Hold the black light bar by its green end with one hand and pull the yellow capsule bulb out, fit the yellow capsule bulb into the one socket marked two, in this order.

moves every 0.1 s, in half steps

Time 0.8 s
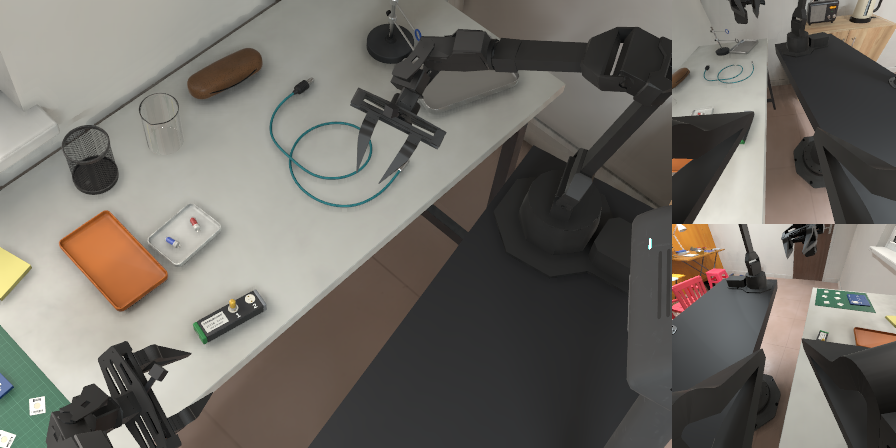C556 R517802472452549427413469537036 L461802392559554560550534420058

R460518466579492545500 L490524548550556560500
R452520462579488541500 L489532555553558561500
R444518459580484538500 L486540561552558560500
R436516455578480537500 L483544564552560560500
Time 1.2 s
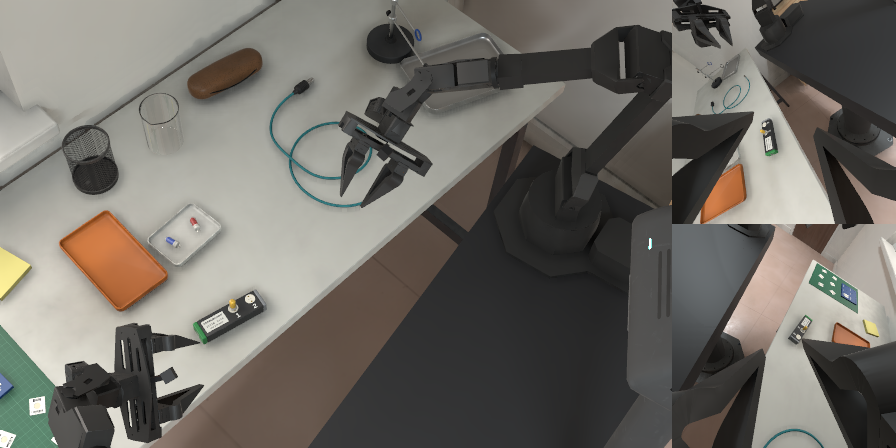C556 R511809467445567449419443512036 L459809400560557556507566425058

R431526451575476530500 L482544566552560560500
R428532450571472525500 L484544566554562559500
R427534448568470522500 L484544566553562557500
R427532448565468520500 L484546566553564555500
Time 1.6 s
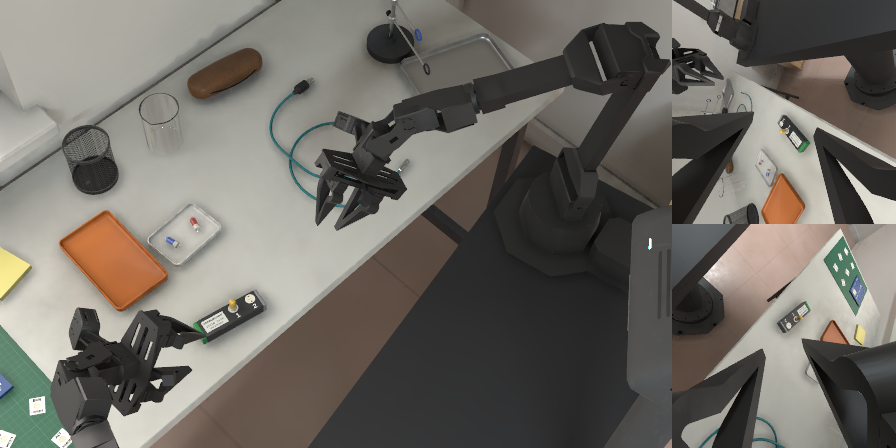C556 R501816460444577470426437477036 L457817409560561552461579452058

R429532447563466519500 L484548566553564555500
R431534447562464517500 L484550566554566554500
R431536447559464516500 L486552565554566554500
R430536449559464514500 L487552562554568553500
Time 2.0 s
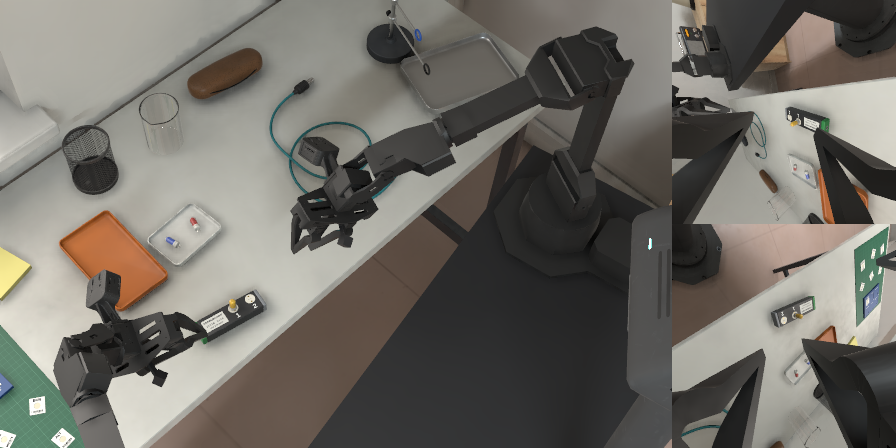C556 R491824453443581486437446444036 L454827418560565548428569496058

R429538452559464514500 L487554562554568553500
R433540457558464512500 L491554561553568551500
R438544461557464511500 L493552560552568549500
R444542465555466509500 L497548555551566545500
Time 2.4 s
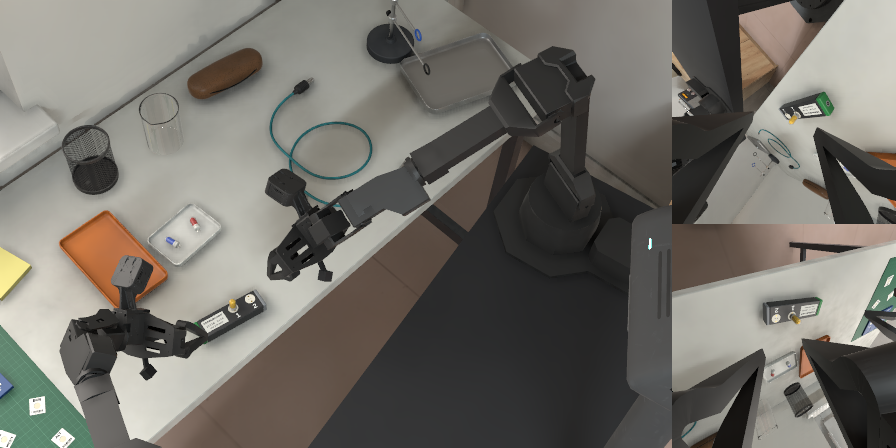C556 R482833447441581500453466419036 L453837427559568543420542543058

R450540470550470509500 L498544546548562542500
R455536472545474507500 L499538537544556537500
R461532476540478504500 L497532531538548533500
R467524480536480504500 L498524529532540529500
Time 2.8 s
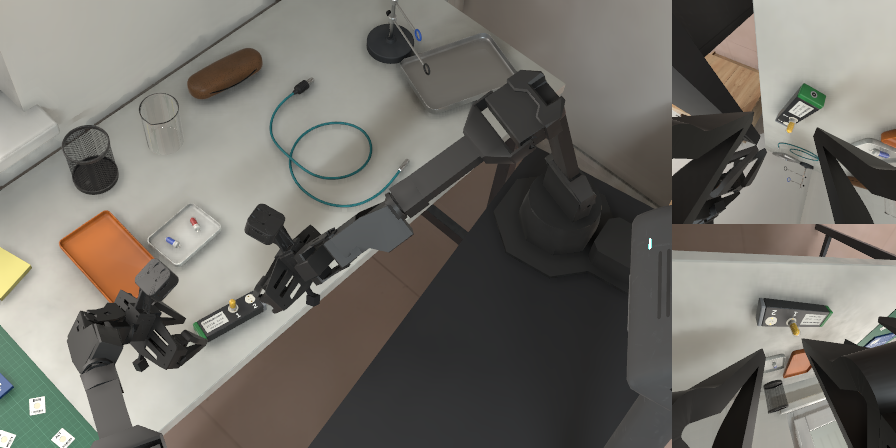C556 R476841444439578512465487407036 L453845431559570540433515572058

R473516485529484504500 L497518527527534522500
R476506488522488502500 L500510522522526518500
R481498490514492503500 L500502517518518513500
R484492491510494503500 L500496513
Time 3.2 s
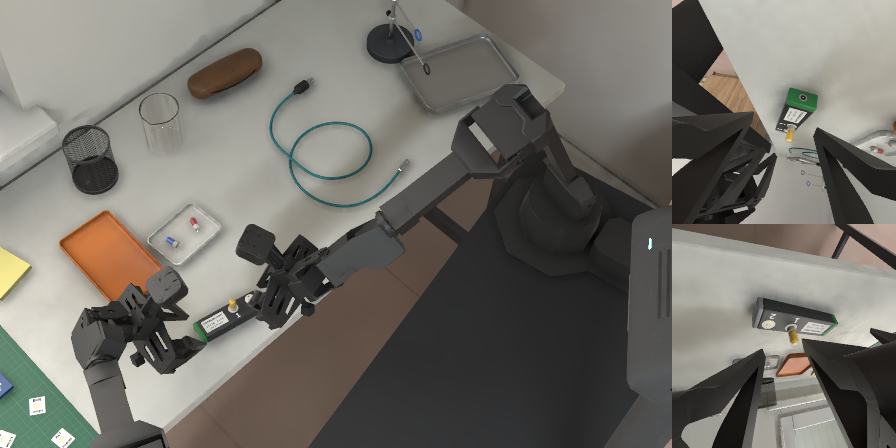C556 R474845443439577518471499404036 L453849433558572539443502582058

L500490511508506505500
hold
R492484495
hold
hold
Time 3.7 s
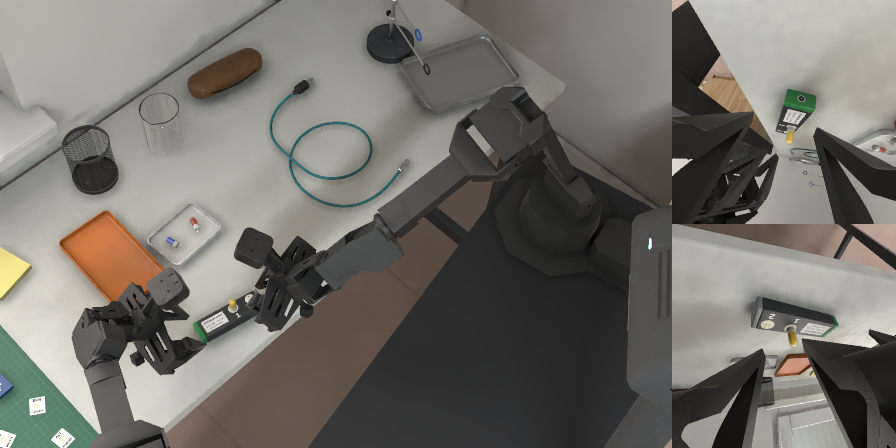C556 R473845443439577518472501404036 L453849433558572539444501583058

R485484495498496505500 L504494522504498500496
R476486494496494508500 L508506533
R467488493495490508500 L517520545504496500500
R464490494495490508500 L524530547504494500500
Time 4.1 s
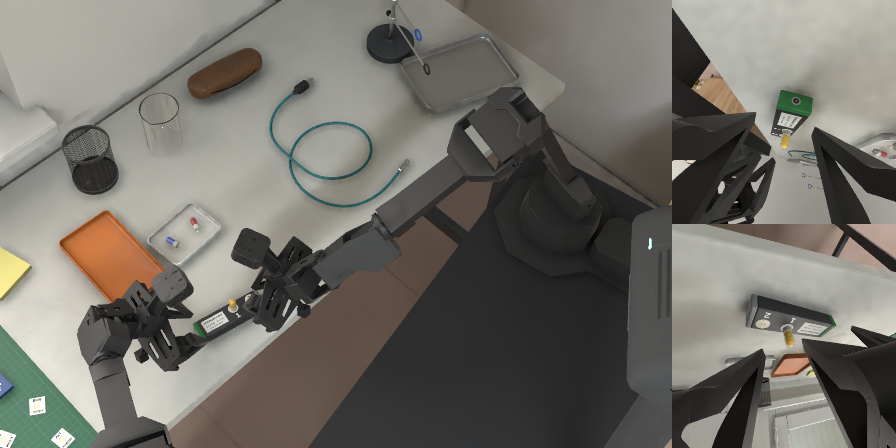C556 R472846442437576516475499403036 L454853436557572539443501582054

R466490494496490508500 L526526541
R472488493496492506500 L523518534507496502500
R478486493 L516504526
hold
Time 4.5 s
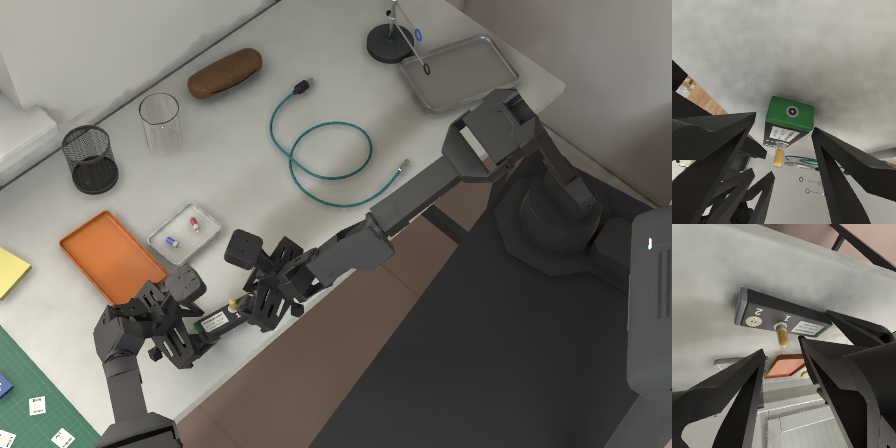C556 R469847442436576513479499402036 L457858440556572541442500581054

L504488516504498500500
hold
hold
hold
R484486497498500505494 L501484508504500500460
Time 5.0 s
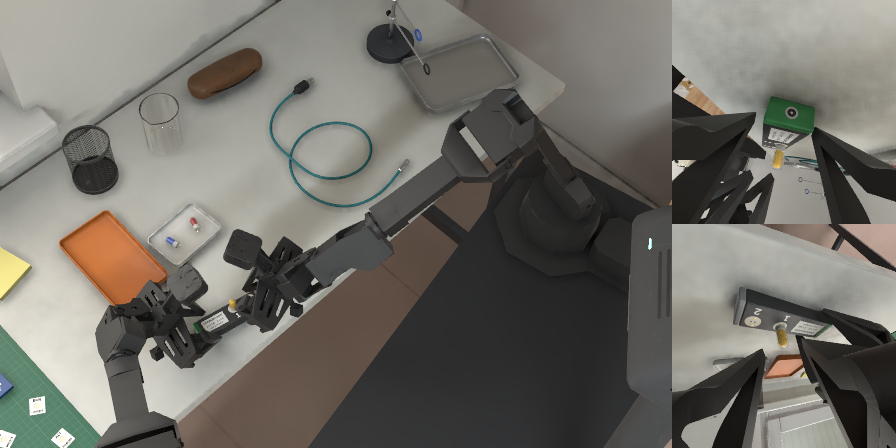C556 R469847442436576513479498402036 L458859440556572541441500581054

R480490499 L500486506504500500460
R475498501 L500486506504500500460
R471502502 L500486506504500500490
R469504503 L500486506503500501490
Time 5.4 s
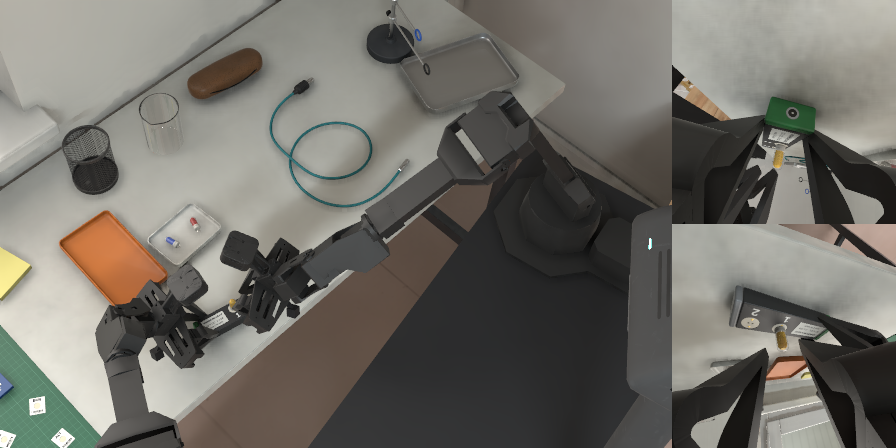C556 R467849442436576513479498402030 L458859440556572541441500581034

R471504502 L500490504502500499490
R475500501 L500510500498500501500
R478494500 L502534493492502501500
R480488499 L499558481487504500500
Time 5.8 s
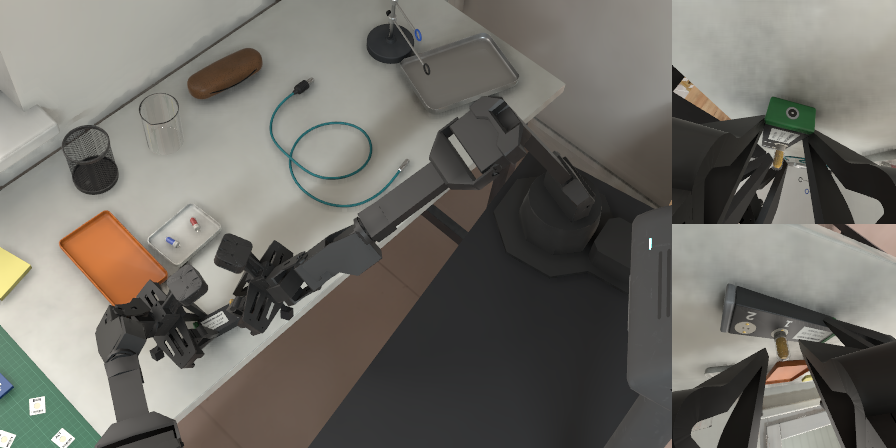C556 R465852443436576513479498402030 L458859440556572541441500581034

R484484497 L500578470483504500500
L500582466
L500582466482504503500
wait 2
R486484497498500507492
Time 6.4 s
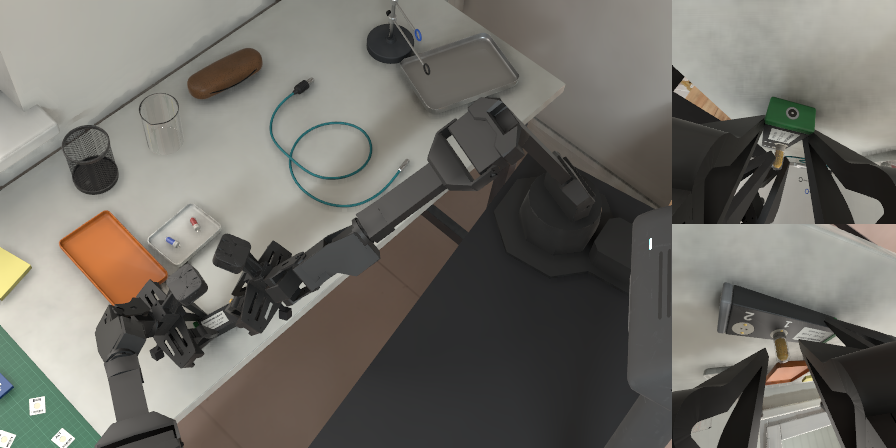C556 R464852443436576513478498402030 L458859441557572541441500581034

R486486497
hold
R488484496498498505500
hold
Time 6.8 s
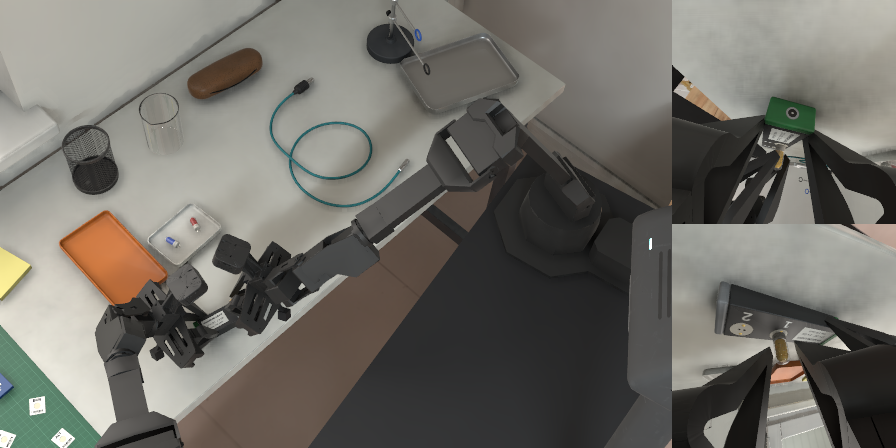C556 R464853443435575513478498402022 L458859441557572541441500581034

R490484497498498505478
R490484497
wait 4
R487458494497498510500
R485434493495498515500
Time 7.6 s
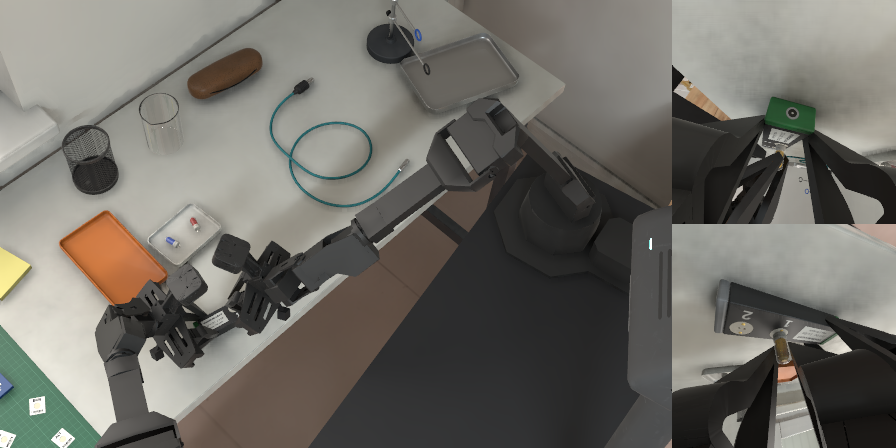C556 R463853444435575513479498402010 L458859441557572541441500581034

R482416492494498517500
R479402491492498520500
R476390488491496522500
R474376486492496524500
R473368485491496527500
R471358485
R470352483489496528500
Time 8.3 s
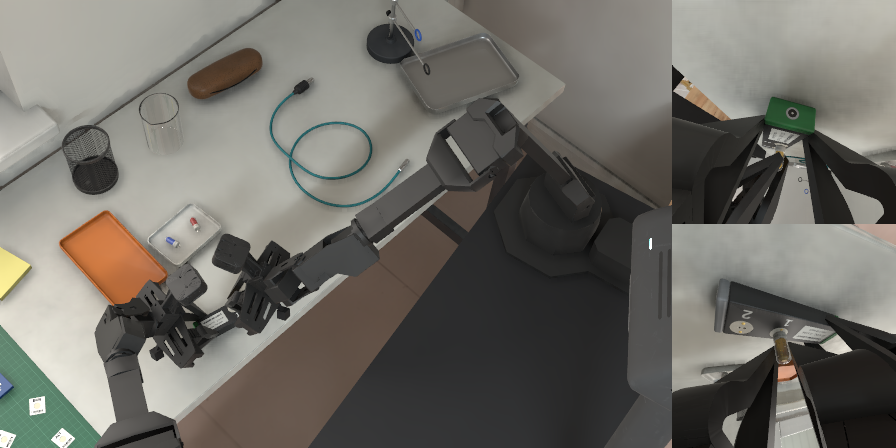C556 R463852444435575513479499402010 L457859441557572541441501581034

R470348483488496530500
R470344483
R470340481
hold
R470340481
R470342483486498531500 L503582467
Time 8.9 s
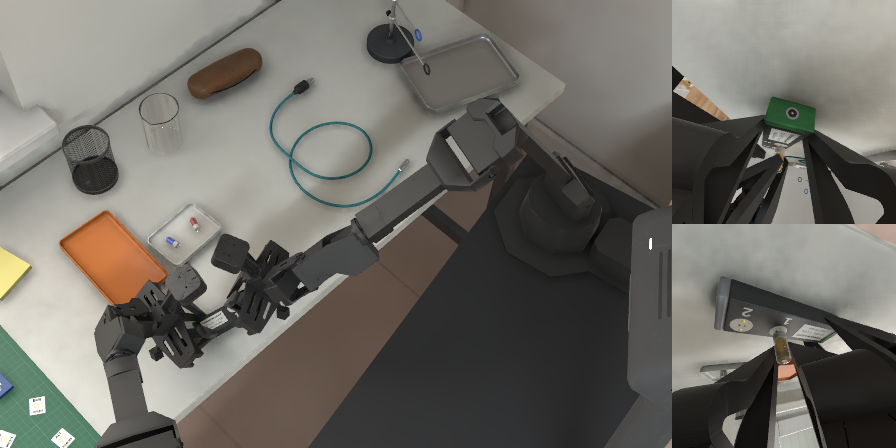C556 R463852444435575513480499402010 L457859441556572541441501581034

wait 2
R470338481 L504590464
R468334482485498533500 L504596460479506501500
R467330480 L504598460
R470330481485496533500
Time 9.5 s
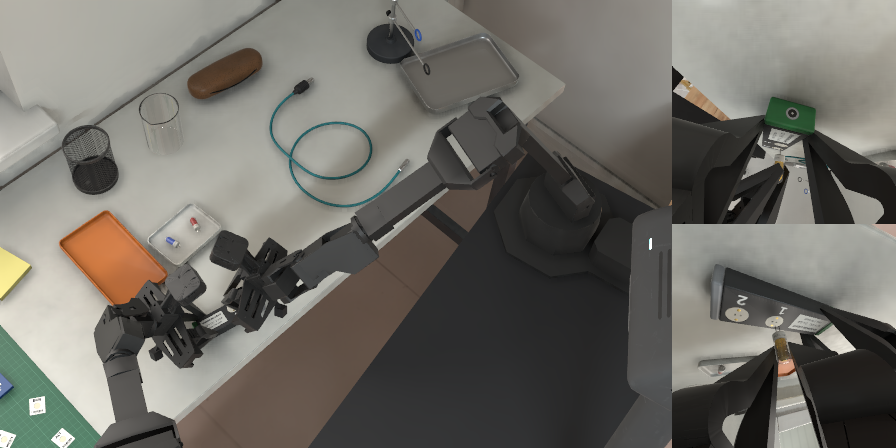C556 R461846443432572512480497402010 L457859441556572541441501581034

R479366484
R488414490
hold
hold
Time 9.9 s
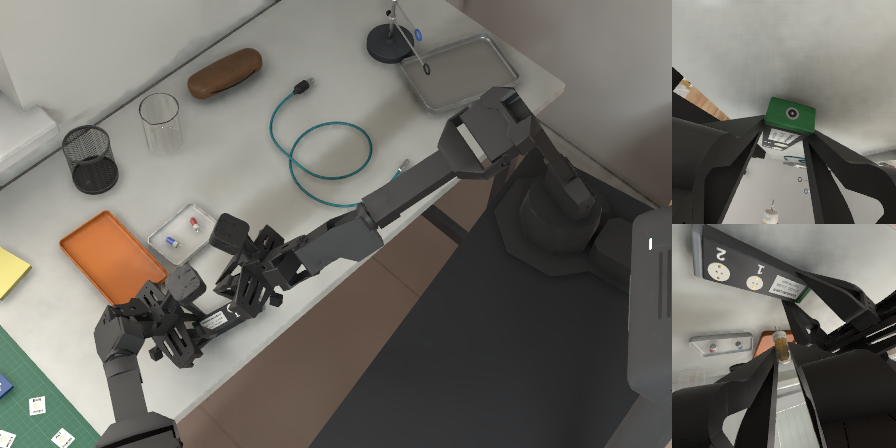C556 R460838442428568509481493402010 L457859441557572541441500581034

hold
R499440498
R510446503495500510500
R523458511496500508500
R533476515499502503500
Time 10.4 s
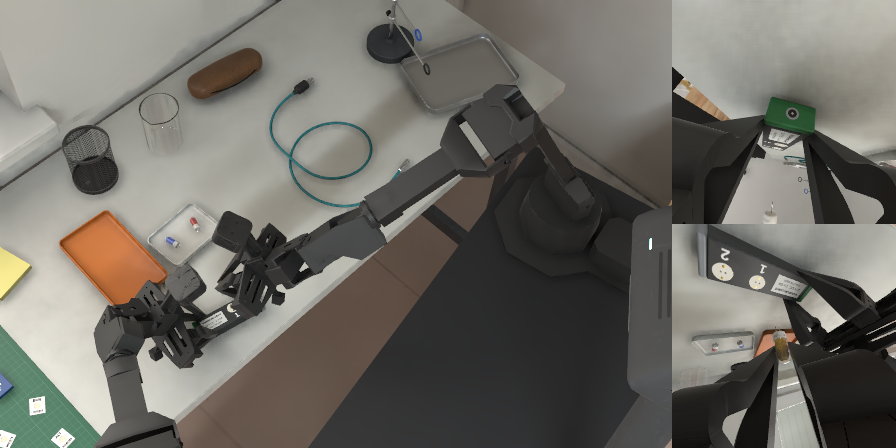C556 R461837443427568510480493402010 L457859441557572541441500581034

R536506516500502500500
R533532515501502497500
R526534512501502497500
R520528508501500497500
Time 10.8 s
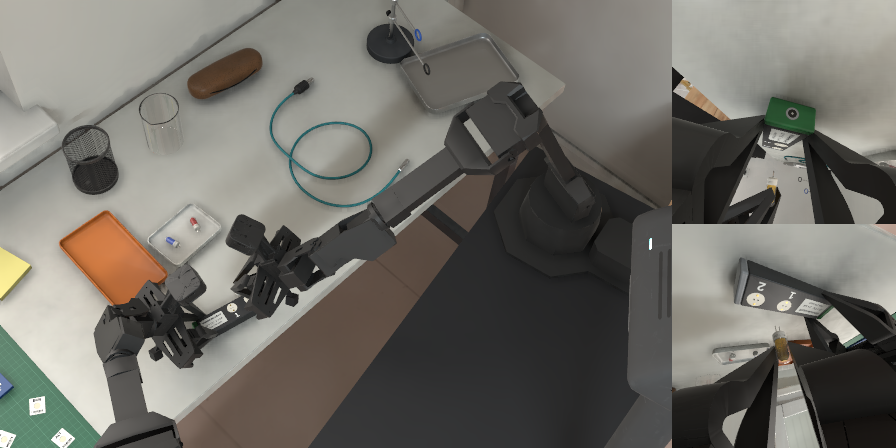C556 R467844446430571512478495403010 L457859441557572541441500581034

R514520503
R509516501502500499500
R504508499500500500500
hold
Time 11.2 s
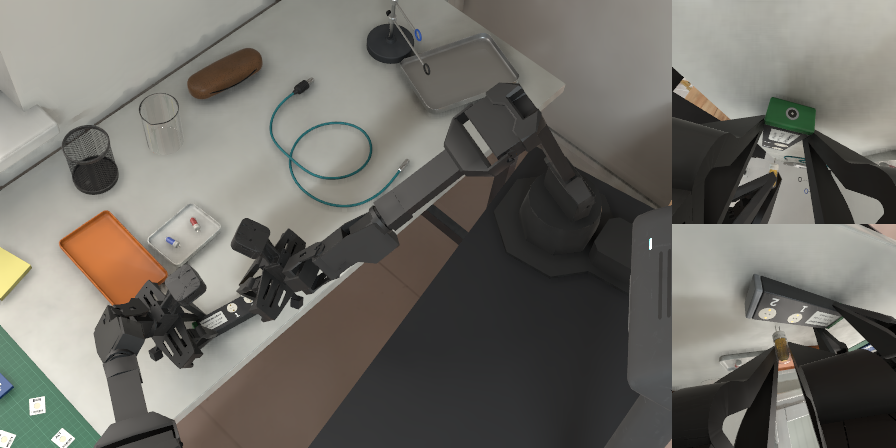C556 R468848447431571513477496403010 L457859441557572541441500581034

hold
hold
hold
R508504504503500509500
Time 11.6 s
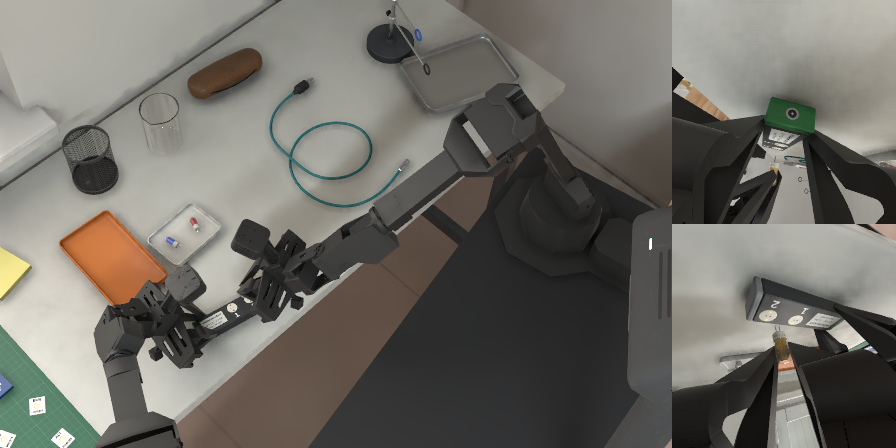C556 R468848447431571513477496403010 L457859441557572541441500581034

R511510507507502514500
R510508505507500514500
hold
hold
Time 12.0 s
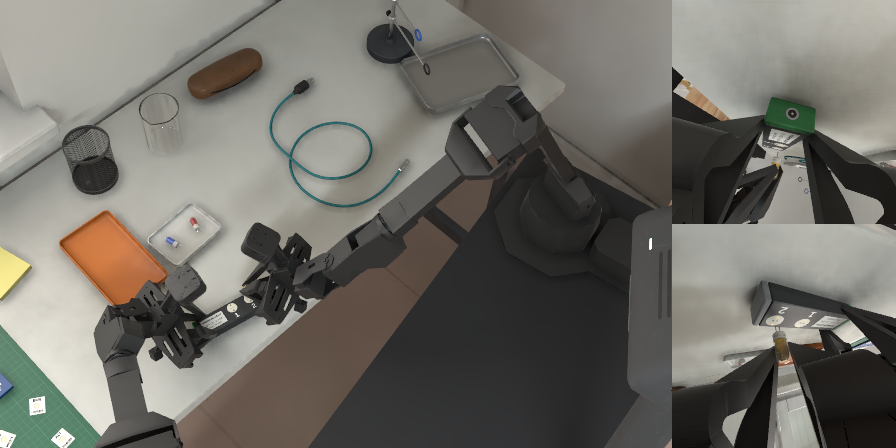C556 R470850448427567516476497403010 L457859441557572541441500581034

hold
hold
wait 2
R504500499
R507502497502498499500
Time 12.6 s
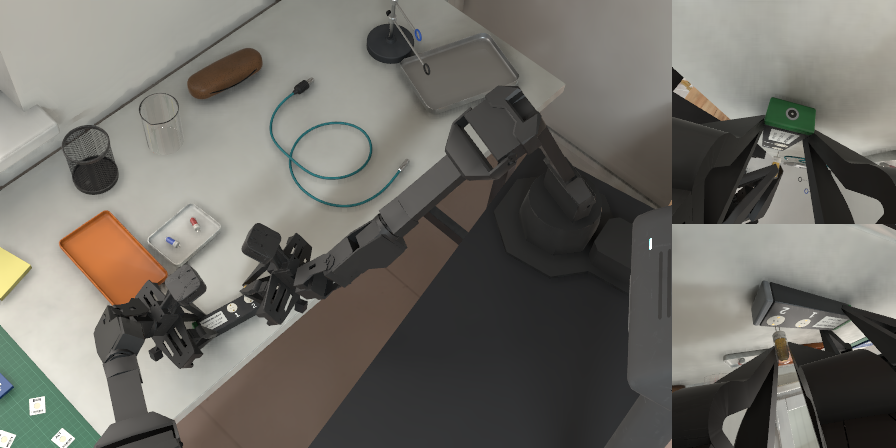C556 R470850448427567516476498403010 L457859441557572541441500581034

R505504496
R503502497
hold
R502498499500500500500
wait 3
R500500500
R499504503501500497500
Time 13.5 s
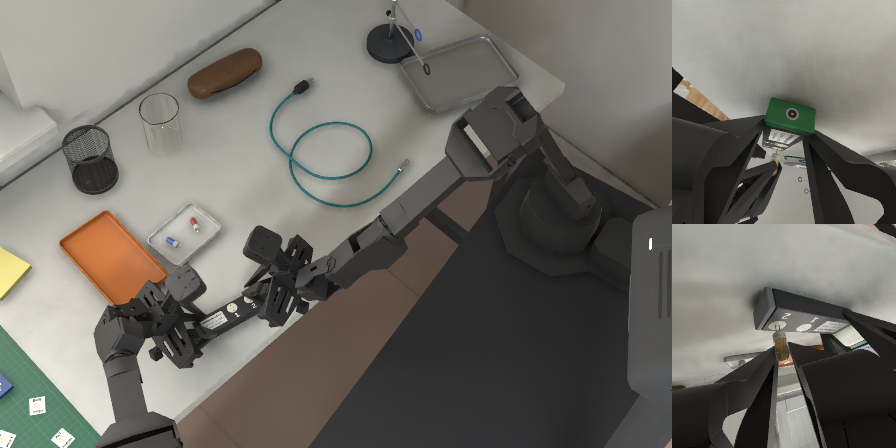C556 R470851448427567516477498403010 L457859440557572541441500581034

R501512502
R503520503500502496500
R509532507502502493500
R512542510503502490500
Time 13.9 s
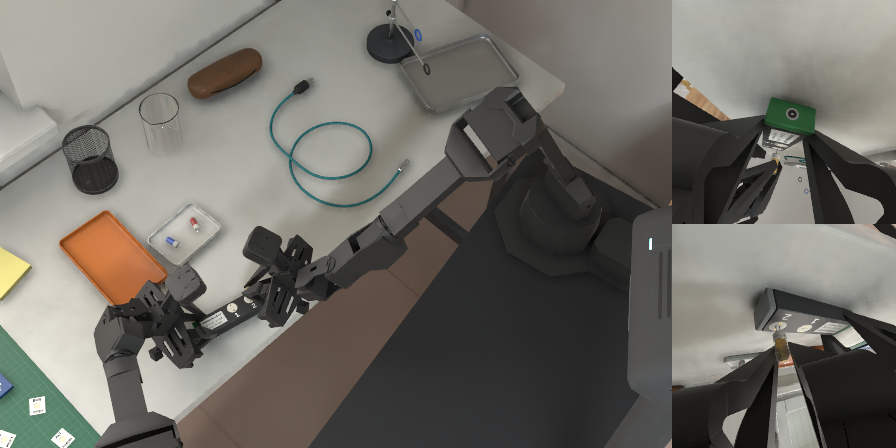C556 R471852448428567516477499403010 L457859441557572541441500581034

R515550511502502489500
R518554513504504488500
R518554513
hold
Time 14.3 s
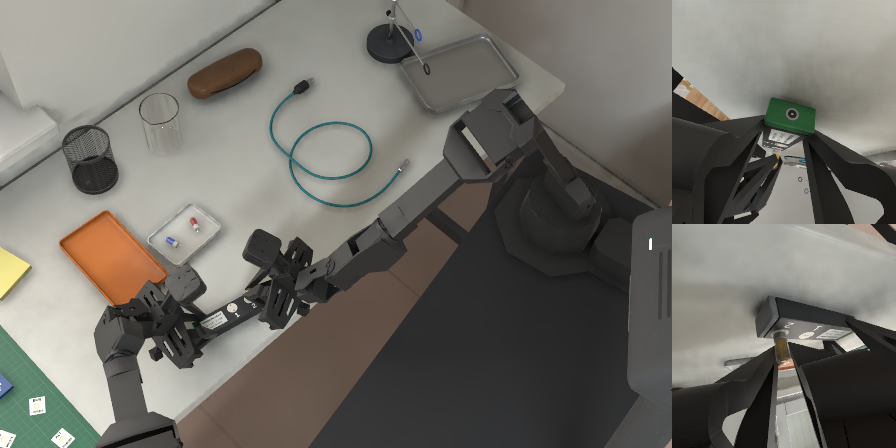C556 R471853448428568516477499403010 L457859441557572541441500581034

R518546513
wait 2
R505508507501502497500
R494474502498500505500
R489454500496500508500
R487440499495500510500
R487438499493500511500
R487442499
R492466501496500506500
R499490503501500502500
R499496503
R499496503500502500500
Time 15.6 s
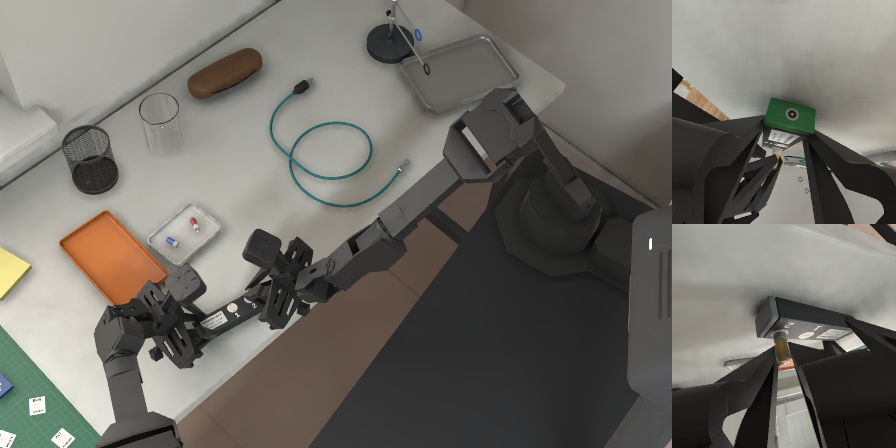C556 R471853448428568516478499403010 L457859441557572541441500581034

hold
hold
R498480501499500503525 L500558477486504503500
R496468500498500505500 L497522491494502502500
R494464500 L494492500501502502500
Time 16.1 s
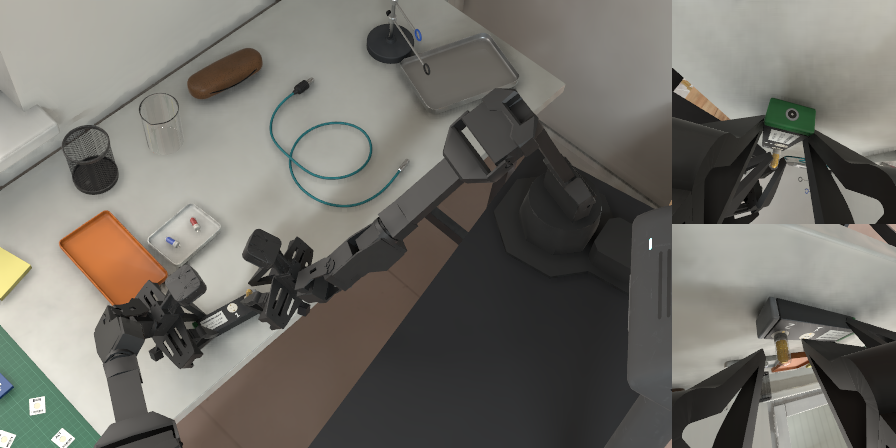C556 R471853448429568516478500403035 L457859440557572541441500581034

L493470509507500502524
R494462500 L492466512
hold
R493462498
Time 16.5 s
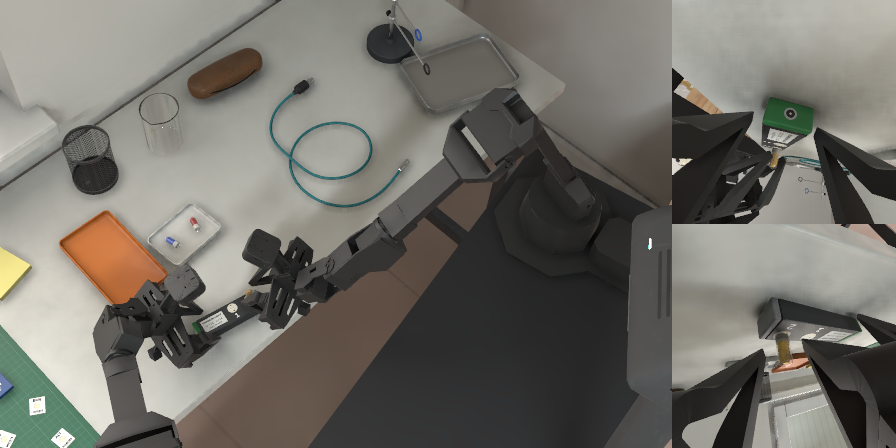C556 R471854448429569516478500403035 L457859440557572541442500581058

R493458498
R490442497495500510500
R489424493494500513500 L496464512
R495410493 L492446514510500503500
R502402493 L491426516511500502500
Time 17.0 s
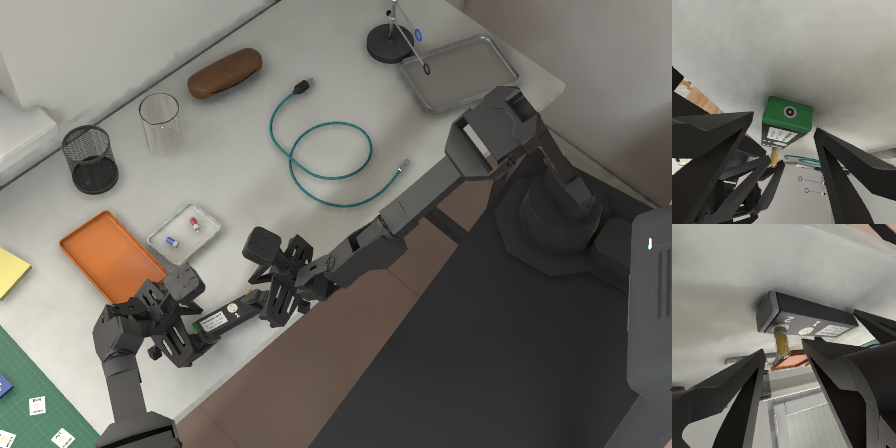C556 R471851448428568516478499403035 L457858441557572541442500581058

R514394491 L486408514
R524392491 L482388509514500503500
R536388489 L477366502
R544388486 L475354496
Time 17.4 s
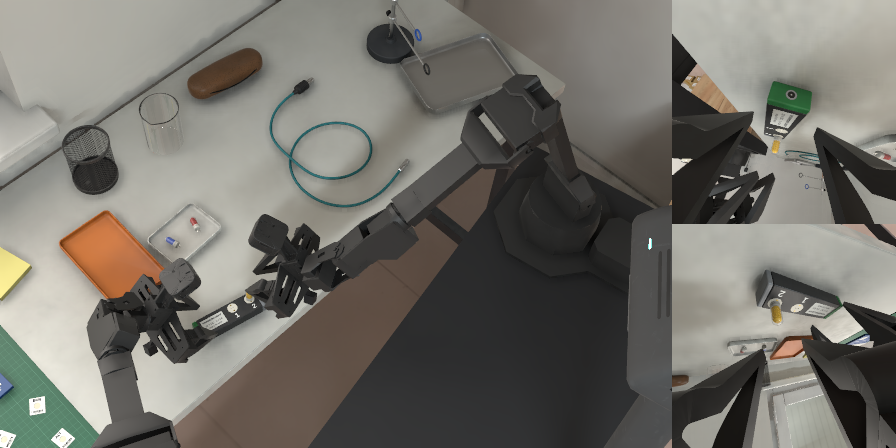C556 R474841447427567516478499402035 L456852440557571540442500581058

R546394487 L473350491
R545402490 L471356490
R536418493 L473372491
R526434497 L479390495
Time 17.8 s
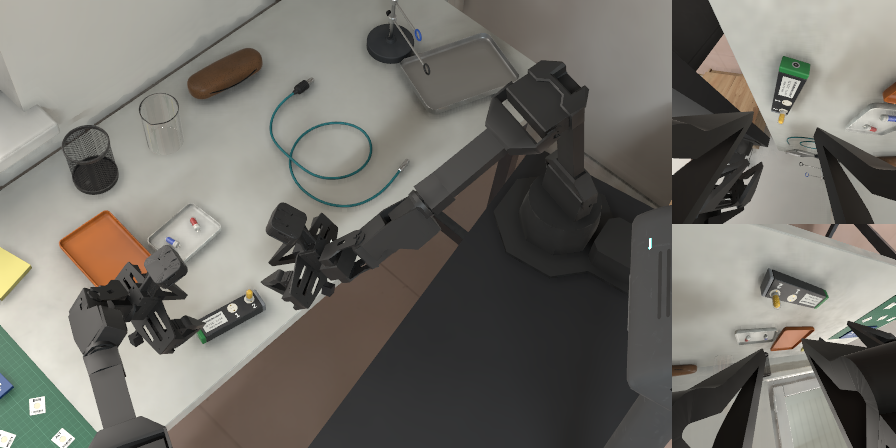C556 R481831445427567516478498403035 L452839437557571541442500581058

R516448498 L485412499
hold
hold
hold
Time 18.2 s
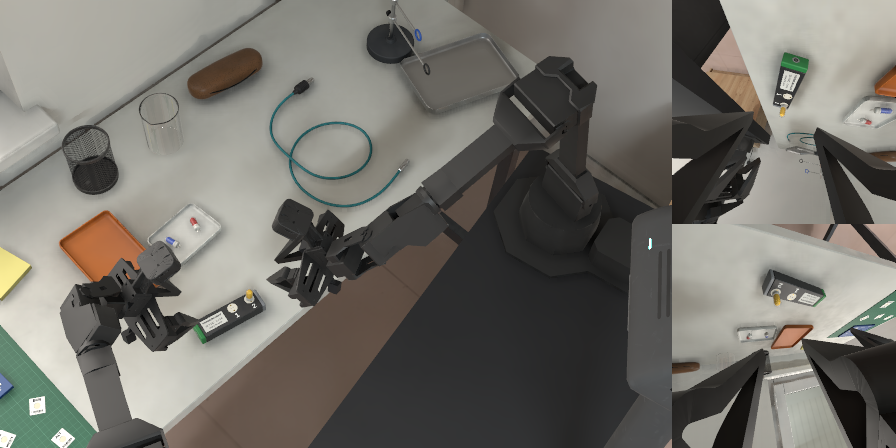C556 R482829445427567515478498403035 L451836437557571541442500581058

L496438506
hold
hold
hold
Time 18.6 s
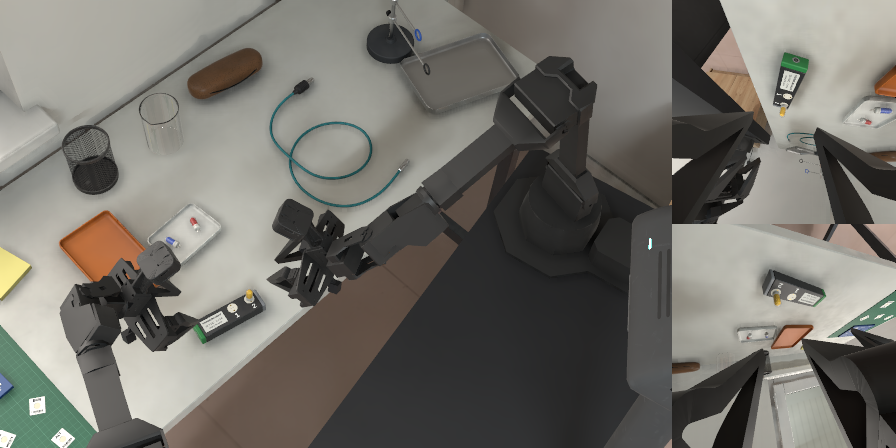C556 R482829445427567516478498403035 L451836437557571541442500581058

hold
hold
hold
hold
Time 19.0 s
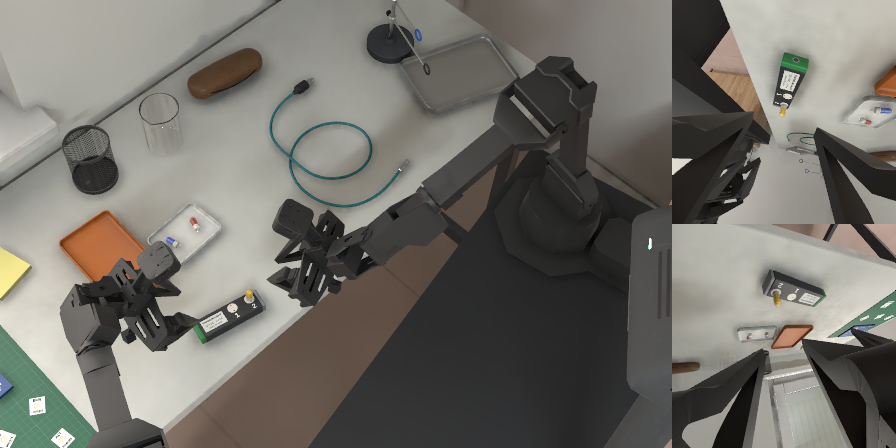C556 R482829445427567516478498403035 L451836437557571541442500581058

done
